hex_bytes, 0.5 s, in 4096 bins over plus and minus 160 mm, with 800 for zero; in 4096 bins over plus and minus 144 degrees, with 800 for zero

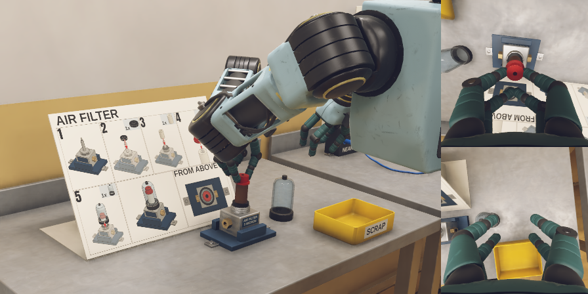R 259 409 1540, -26 90 34, 80 0 60, 50, tips 18 -33 131, 19 33 131, -19 33 131, -19 -33 131. L 61 443 1384, 0 100 0, -65 0 -76, 19, tips 18 18 130, 19 -17 131, -19 -6 127, -19 4 126. Base. Camera 585, 2 27 96, 100 -6 0

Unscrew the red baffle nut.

8008008008008008008D08008008008008008008008008008008008008048017FD800800800F608008008007F37FF7F4800800800800800800800800800
